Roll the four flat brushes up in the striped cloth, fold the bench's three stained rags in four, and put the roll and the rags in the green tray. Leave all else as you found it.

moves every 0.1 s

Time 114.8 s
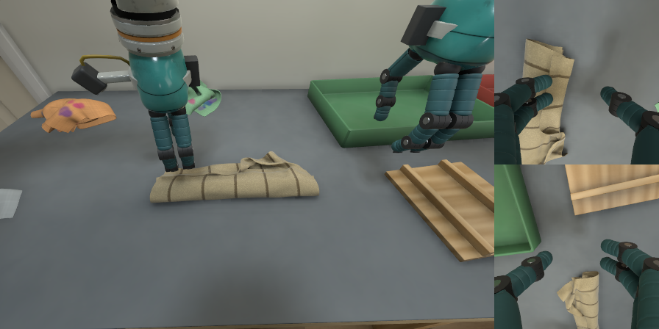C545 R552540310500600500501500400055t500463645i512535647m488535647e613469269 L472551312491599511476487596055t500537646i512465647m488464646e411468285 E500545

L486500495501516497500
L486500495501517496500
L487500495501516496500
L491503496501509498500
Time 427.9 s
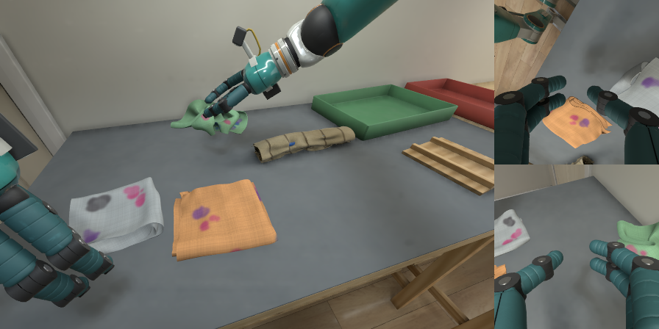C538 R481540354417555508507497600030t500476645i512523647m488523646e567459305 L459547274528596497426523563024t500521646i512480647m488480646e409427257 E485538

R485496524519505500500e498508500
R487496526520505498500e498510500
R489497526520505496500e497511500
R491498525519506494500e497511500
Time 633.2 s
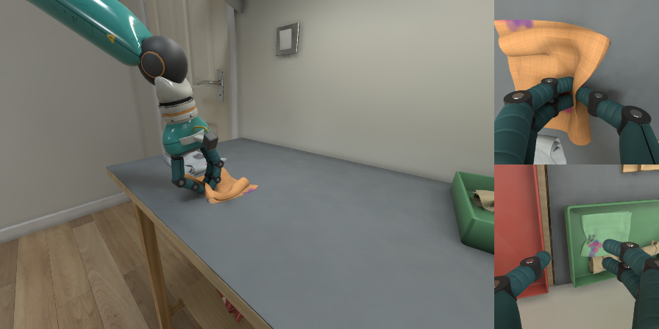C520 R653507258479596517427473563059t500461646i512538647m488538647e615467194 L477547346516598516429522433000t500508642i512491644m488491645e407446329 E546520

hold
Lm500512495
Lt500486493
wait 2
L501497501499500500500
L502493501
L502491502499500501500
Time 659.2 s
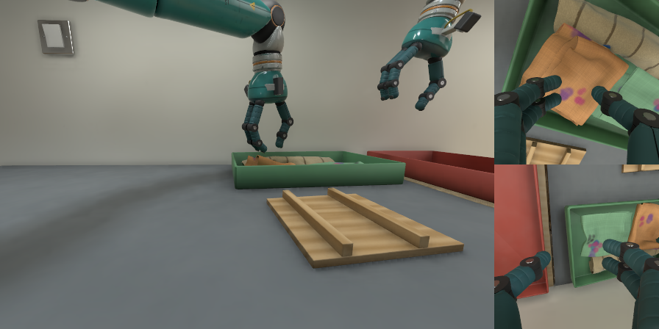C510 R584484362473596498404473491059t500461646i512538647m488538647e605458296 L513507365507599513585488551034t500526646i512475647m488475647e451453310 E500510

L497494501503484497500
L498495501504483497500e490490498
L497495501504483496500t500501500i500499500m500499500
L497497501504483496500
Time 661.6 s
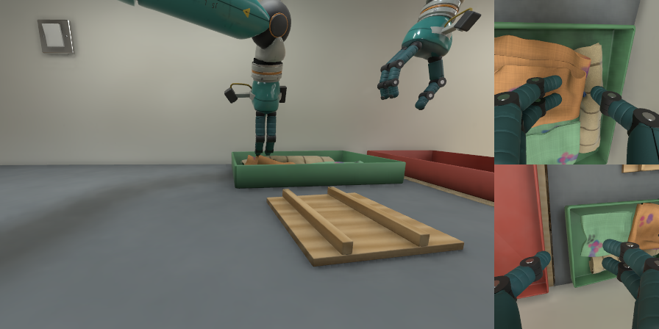C510 R584483362473596497404473491059t500461646i512538647m488538647e605458296 L509509372498591542496458591033t500525646i512475647m488475646e445448309 E500510

L502510508
L501509507
L501509505
L500508504
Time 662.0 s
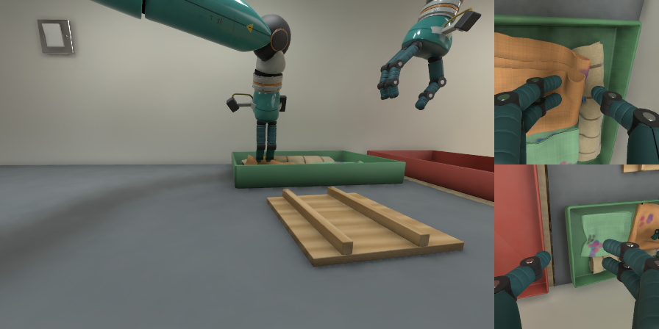C510 R584483362473596497404473491059t500461646i512538647m488538647e605458296 L509513375498591542496458591033t500526646i512475647m488475646e448452310 E500510

L500506503
L500506502
L500507502
L500506503
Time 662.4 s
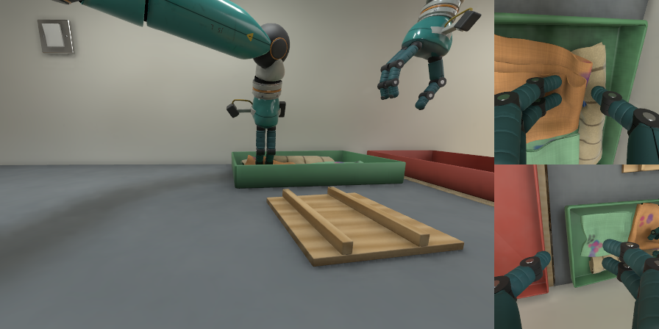C510 R584483362473596498404473491059t500461646i512538647m488538647e605458296 L509516376498591542496458591033t500526646i512475647m488475646e448453310 E500510

L500504502
hold
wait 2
Lt500497500i500502500m500501500
Lt500491497i500507498m500506498
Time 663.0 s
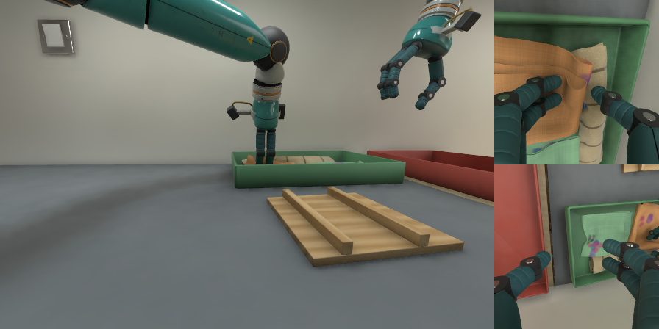C510 R584483362473596497404473491059t500461646i512538647m488538647e605458296 L509517376498591542496458591033t500525646i512475647m488475646e448454310 E500510

Lt500496499i500503500m500502500
Lt500490497i500508498m500508498
Lt500502501i500499501m500498501
Lt500496499i500504499m500503499
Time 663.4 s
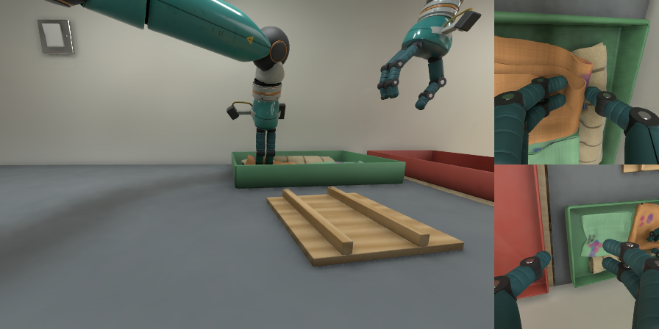C510 R584483362473596497404473491059t500461646i512538647m488538647e605458296 L509517376498591542496458591019t500517644i512482645m488481645e448454310 E500510

Lt500504502i500499501m500500501
Lt500499500i500501500
Lt500493498i500505499m500505499
L500499499t500484494i500512496m500512496
Lt500481492i500515495m500515495
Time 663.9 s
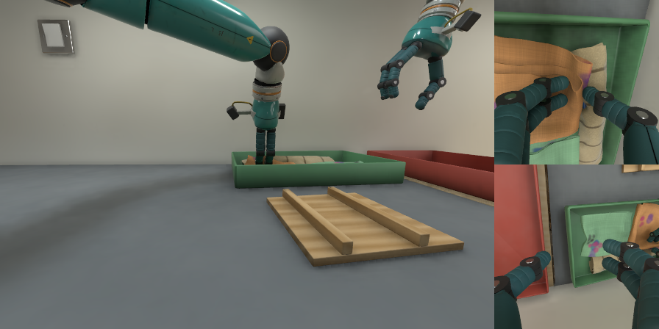C510 R584483362473596497404473491059t500461646i512538647m488538647e605458296 L509517376498591542496458591010t500512642i512485645m488484645e448454310 E500510

L500500500t500487494
Lt500494499i500507499m500506499
Lt500497500i500505500m500504500
Lt500495499i500506499m500505499
Lt500490496i500510496m500509497
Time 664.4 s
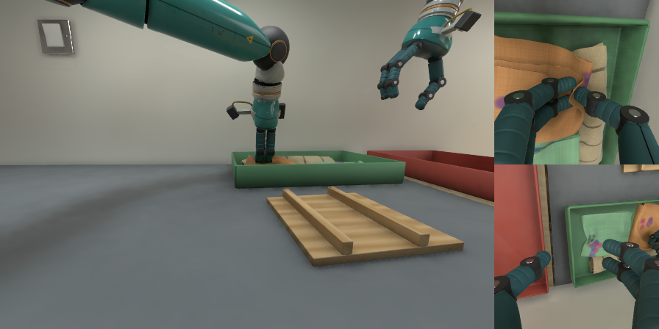C510 R584483362473596498404473491059t500461646i512538647m488538647e605458296 L509517376498591542496458591000t500505641i512492644m488491644e448454310 E500510

Lt500489495i500511496m500510497
Lt500488494i500511495m500510496
L501499499i500512495m500511496
Lt500488494
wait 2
Lt500487494i500512495
Lm500511495
Li500513495
Lt500487493m500512495
Li500514494
hold
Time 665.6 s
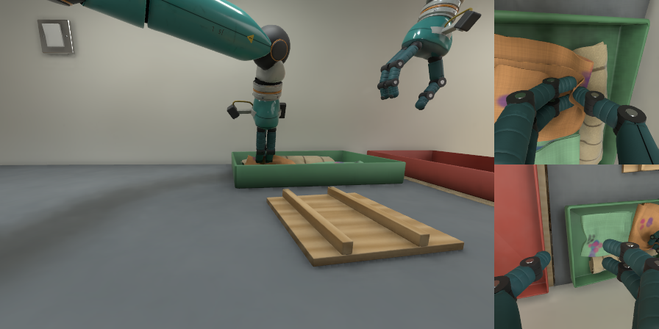C510 R584483362473596497404473491059t500461646i512538647m488538647e605458296 L510516376498591542496458591000t500504642i512492645m488492645e448454310 E500510

L499498499t500486493
L498495499
L498494499
L499495499m500513494
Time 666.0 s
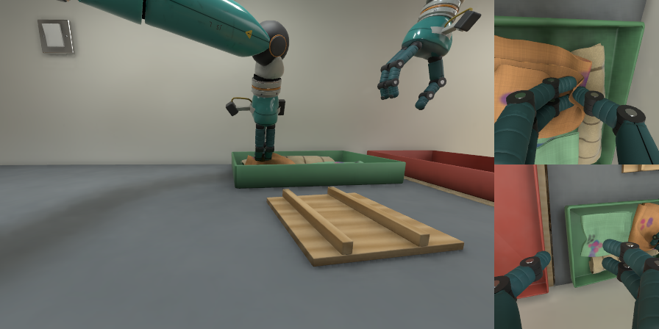C510 R584483362473596498404473491059t500461646i512538647m488538647e605458296 L509515375498591542496458591000t500504642i512492646m488492645e448453310 E500510

L499495499
L498495499
L496496499
L495498500
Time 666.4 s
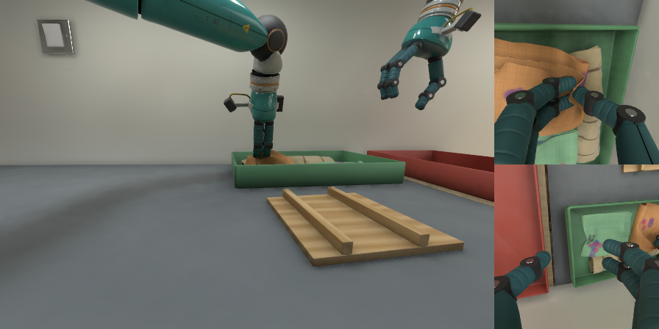C510 R584483362473596498404473491059t500461646i512538647m488538647e605458296 L508513375498591542496458591000t500504642i512492646m488492645e446452310 E500510

L495499500
L495500500
L495500500
L494500500
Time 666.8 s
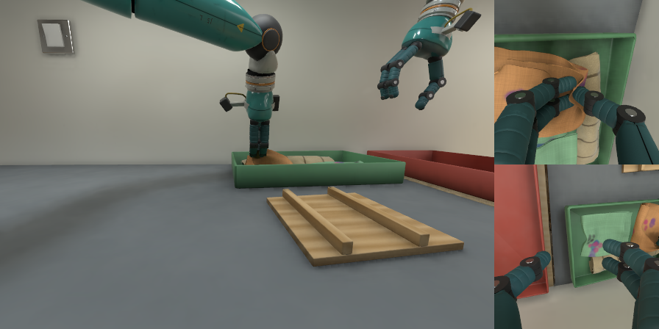C510 R584483362473596497404473491059t500461646i512538647m488538647e605458296 L506513375498591542496458591000t500504642i512492646m488492645e444451310 E500510

L494500499
L495500499
L495499500
L495499500
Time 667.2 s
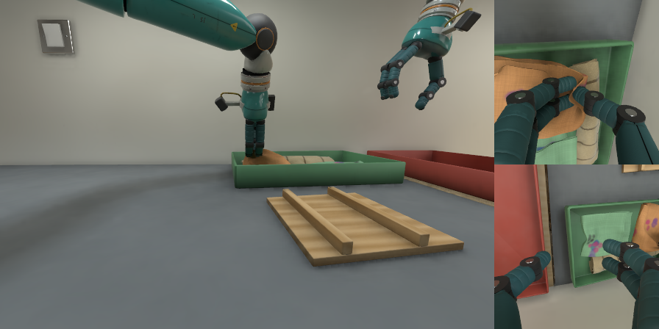C510 R584483362473596497404473491059t500461646i512538647m488538647e605458296 L503512375498591542496458591000t500504642i512492646m488492645e442451310 E500510

L497500500
hold
L500500500
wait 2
L500502500
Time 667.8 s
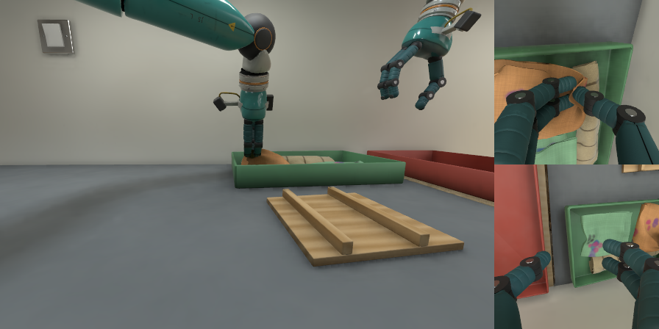C510 R584483362473596498404473491059t500461646i512538647m488538647e605458296 L503513375498591542496458591000t500504642i512492646m488492645e441451310 E500510

L500504501
L500505501
L500505501
L500505501
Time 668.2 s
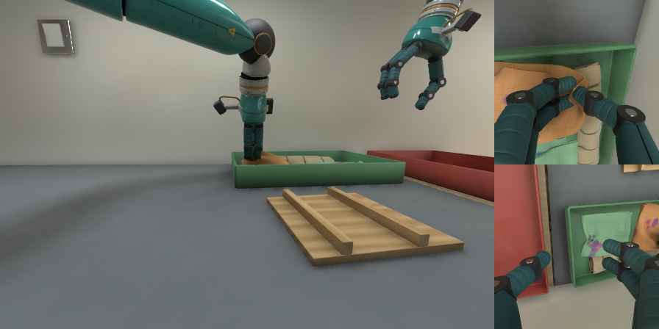C510 R584483362473596498404473491059t500461646i512538647m488538647e605458296 L503515375498591542496458591000t500504642i512492646m488492645e441452310 E500510

L500504502
Lt500492496i500509496m500508496
L500500501t500504500i500500499m500499499
L500499501t500512503i500493501m500493501
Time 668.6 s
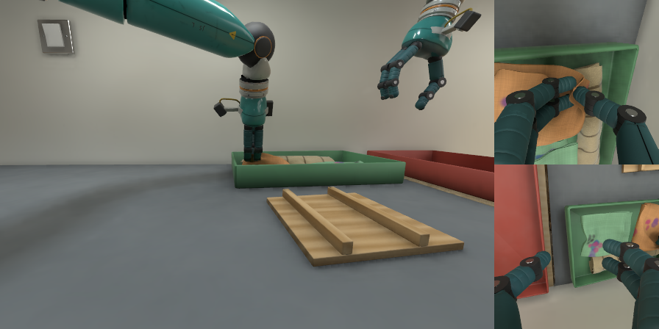C510 R584483362473596498404473491059t500461646i512538647m488538647e605458296 L503515376498591542496458591000t500506643i512491645m488491645e441452310 E500510

Li500494501
L500499501t500519503i500485502m500486502
L500498500t500514501i500487501m500487501
hold
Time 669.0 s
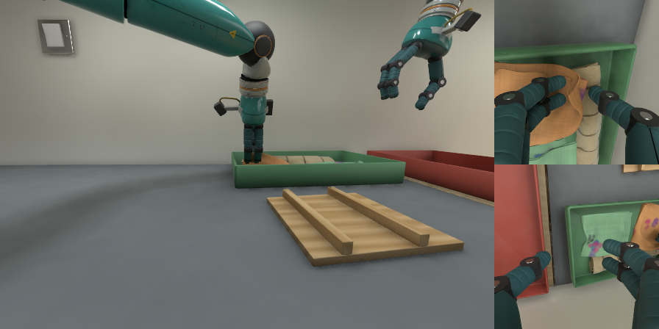C510 R584483362473596497404473491059t500461646i512538647m488538647e605458296 L503515376498591542496458591029t500524646i512478647m488478647e442452310 E500510

L500498500m500495500
L500498500t500501500
L501497499
L502494497
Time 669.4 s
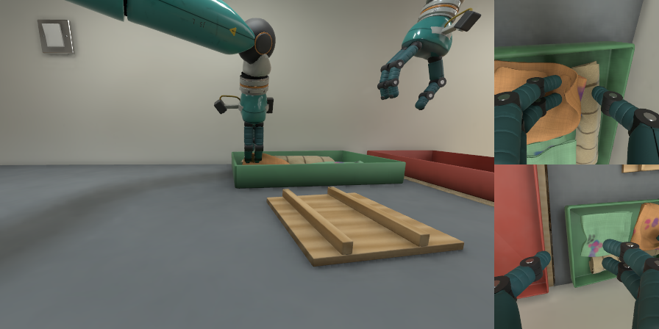C510 R584483362473596497404473491059t500461646i512538647m488538647e605458296 L503514376498591542496458591034t500526646i512475647m488475647e442452310 E500510

L504489496
L505487495
L506487495
L506487495
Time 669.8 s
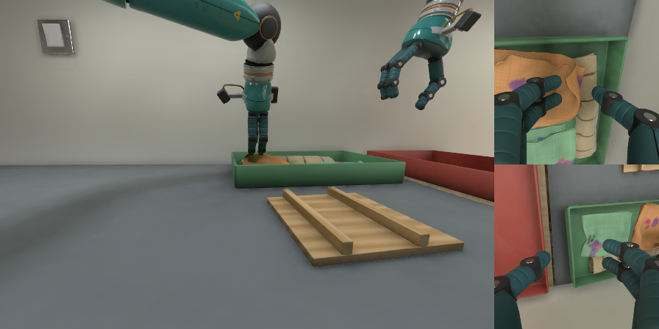C510 R584483362473596497404473491059t500461646i512538647m488538647e605458296 L505508374498591542496458591034t500526646i512475647m488475647e442449310 E500510

L505488495
L505487495
L507488495
L512492498502500500500
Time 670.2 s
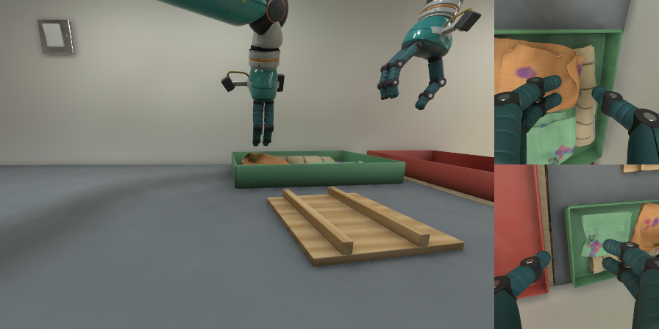C510 R584483362473596497404473491059t500461646i512538647m488538647e605458296 L508503371498590543496457590034t500526646i512475647m488475647e444446309 E500510

L518497501503500500500e516496498
L521498502504500500500
L521498501504500500500
L521499501504500500500
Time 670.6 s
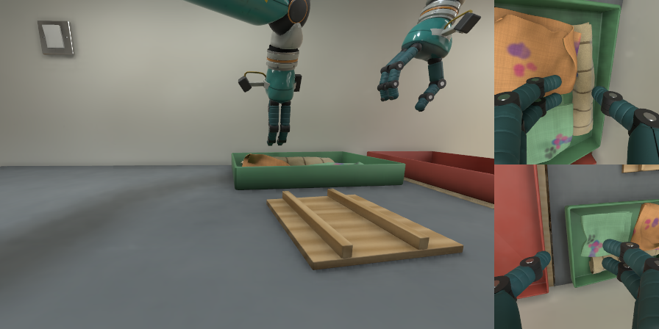C510 R584484362473596497404473491059t500461646i512538647m488538647e605458296 L517503372498588548496452588034t500526646i512475647m488475647e451446308 E500510

L520498502504500500500
L512499501
hold
hold
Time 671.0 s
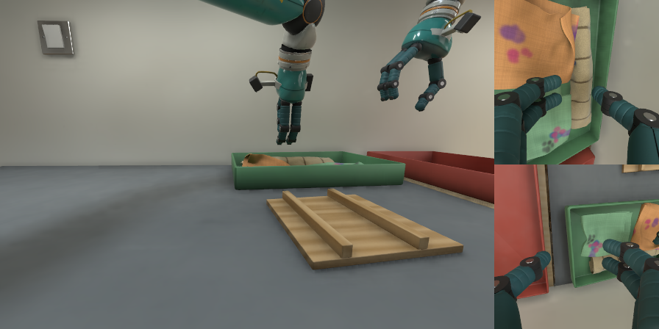C510 R584484362473596497404473491059t500461646i512538647m488538647e605458296 L521502373498587550496450586034t500526646i512475647m488475647e457446307 E500510

R501500497501497500500t500496500i500504500m500504500 L484496493498504501500t500504500i500496500m500496500
R503500493503495500500t500492500i500508500m500508500 L468491485495508503500
R503500492503494499500e513500490 L461488482494510503500
R504499492503494499500e513498490 L462489482494510504500
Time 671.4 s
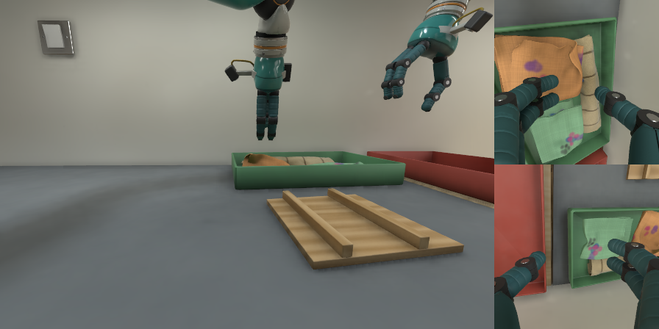C510 R585484359474597499405474483073t500454646i512544647m488544647e608458293 L508498366500590545508456589041t500530646i512471647m488472647e443442308 E500510

R504500492503494500500e513498490 L462489482494509504500
R504500492503494500500 L463489482494509504500
R504500492503494500500 L462489482494510504500
R503500492503494500500 L462490482493510504500
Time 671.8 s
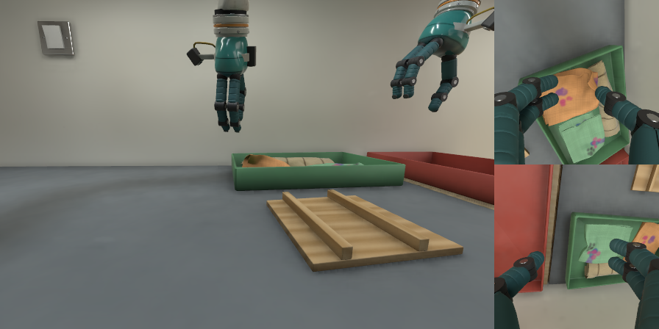C510 R587484356474597502407475473075t500453646i512545647m488545647e613459289 L491494358501593537524464590042t500530646i512471647m488471647e425439305 E500510

R504500492503494500500 L462490483493509504500
R504500492503494500500e511495488 L463490483494509504500e483498495
R504500492503495499500 L462489482494509503500e468494484
R504499492503495499500t500496500i500505500m500505500 L461490482494510503500t500502500i500498500m500498500
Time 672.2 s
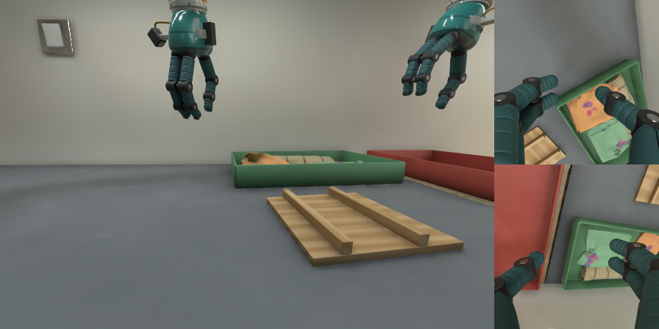C510 R589483353475597504409478464075t500453646i512545647m488545647e617457284 L475489350501596528538474589042t500530646i512471647m488471647e411436299 E500510

R504499492503494500500t500490500i500510500m500510500 L459494483495510503500
R504501492503493500500 L457501485495511503500m500498500
R504500491504493500500 L454503486495511503500
R504499491504493499500 L454503485495511503500
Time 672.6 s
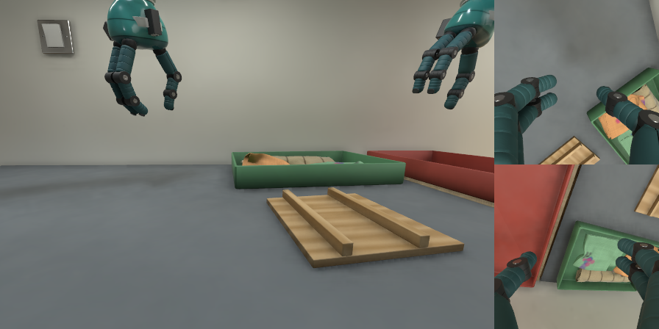C510 R590483349475596507413481454093t500444646i512554647m488555647e621457279 L455489343501598521554482582045t500532646i512469647m488469647e395437290 E500510

R504498491503494499500 L455503484495511503500
R504499491503494500500 L455503485495511503500e473503475
R504500491503493500500 L455503486495511504500e476502475
R504500491504493500500 L455503485495511504500
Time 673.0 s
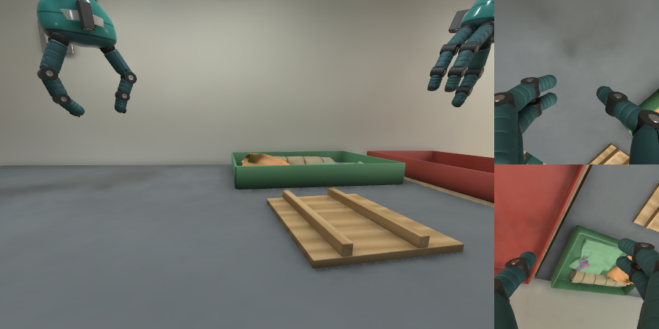C510 R592483345475596510418484445094t500444646i512555647m488555647e625456274 L436490337499599514568490573045t500532646i512469647m488469647e383439279 E500510

R503499492504494500500 L454504485495511503500
R504499492503494499500 L454503485495511503500
R504499491503493499500 L455503485495511503500
R504499491503493500500t500497500i500504500m500504500 L456503485495511503500t500502500i500498500m500498500
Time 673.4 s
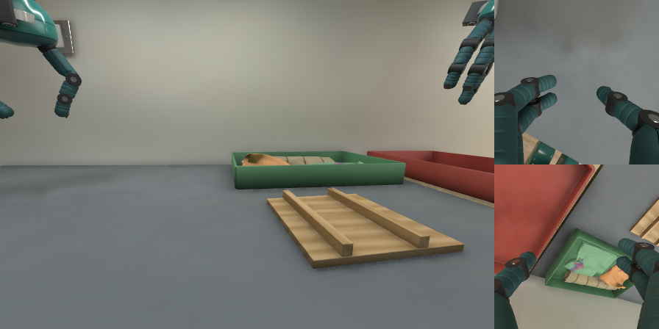C510 R594482341474596512424488436094t500444646i512555647m488555647e628456269 L416492330497600507579498561045t500532646i512469647m488469647e373442268 E500510

R504500491504494500500t500492500i500508500m500508500 L458507487496510503500
R503500492504494500500 L460511490497510503500m500498500
R503500492503494499500 L461512491497510502500
R504499492503494499500 L461512492497510502500
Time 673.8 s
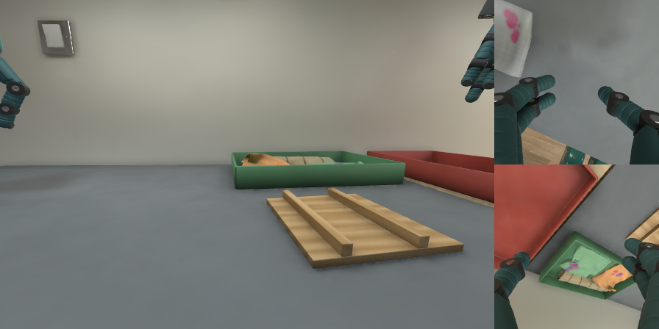C510 R595482338474595515430492429109t500436646i512562647m488562647e630454263 L398496325495600503588503548049t500534646i512468647m488468647e368445258 E500510

R504499492503493500500 L461513492497510502500
R504499492503493500500 L461513491497510502500
R503500492503494500500 L461512491497510502500
R503500492504494500500 L461512491497510503500
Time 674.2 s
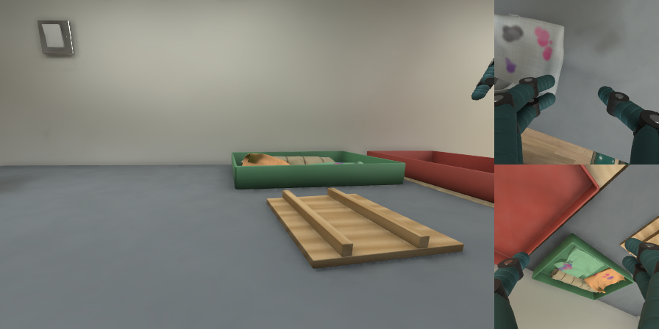C510 R597482334472594518438496422110t500436646i512562647m488562647e632452257 L381502321492600499594507533049t500534646i512468647m488467647e365447251 E500510

R504499492504494499500 L461512491498510503500
R504499492503494499500 L464511491498509502500
L478507495498505501500
L493503499
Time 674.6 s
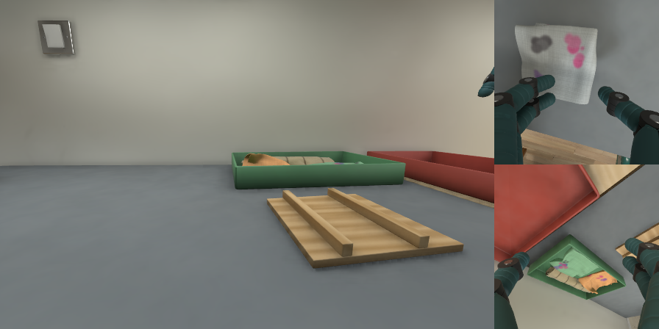C510 R598482332472594519443500418110t500436646i512562647m488562647e633450252 L368506319490599497597510523049t500534646i512467647m488467647e364448246 E500510

hold
R500500500
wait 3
L501499500
hold
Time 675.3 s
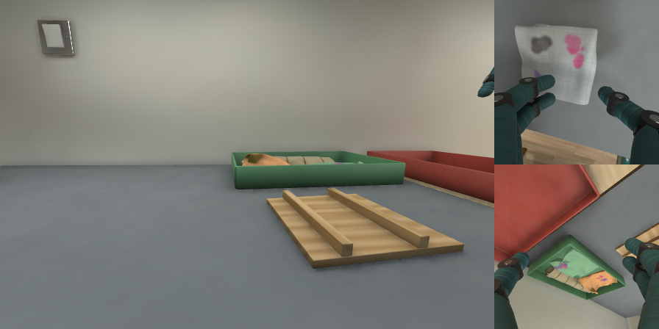C510 R598482332472594519443500418110t500436646i512562647m488562647e633450252 L369505319490599497597511523049t500534646i512467647m488467647e364448246 E500510

hold
hold
E509500
E533501
E565503
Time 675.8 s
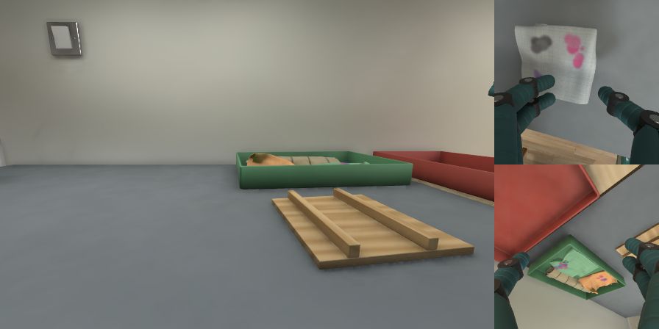C510 R602482328473594520440500420110t500436646i512562647m488562647e634450246 L373505324490599497598510519049t500534646i512467647m488467647e365448252 E502510

E593505
E606506
E600506
E573505
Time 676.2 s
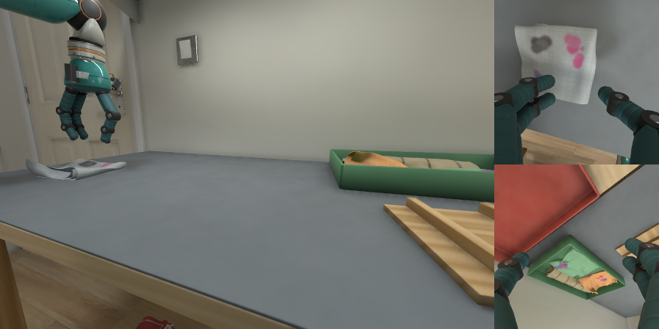C511 R634481277483594529413500452110t500436646i512562647m488562647e631449190 L423505367490599502597510478049t500534646i512467647m488467647e386447304 E526511

hold
hold
hold
hold
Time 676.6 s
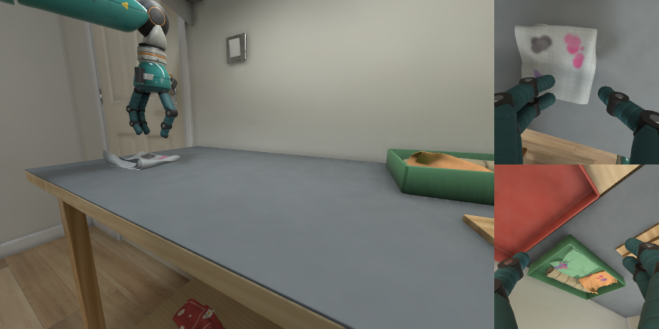C512 R640481258488594532407500464110t500436646i512562647m488562647e624449172 L443505376490599503593510465049t500534646i512467647m488467647e398447319 E534512

hold
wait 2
L501508499500501500500t500499500i500501500m500501500
L502516498
L502520498
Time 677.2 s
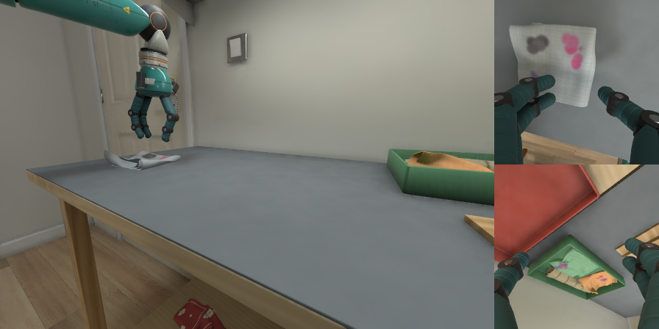C512 R640481258488594532407500464110t500436646i512562647m488562647e624449172 L443508376490599503593511464048t500533646i512468647m488468647e398447319 E534512

L503519498
L503519497500501500500
L502518497
L501513499
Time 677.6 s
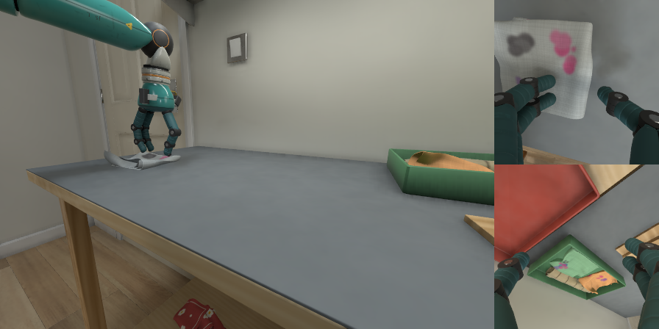C512 R640481258488594532407500464110t500436646i512562647m488562647e624449172 L444516375490599503592511463047t500533646i512468647m488468647e398448320 E534512

L500508500
L500507500
L500507500
L500506500
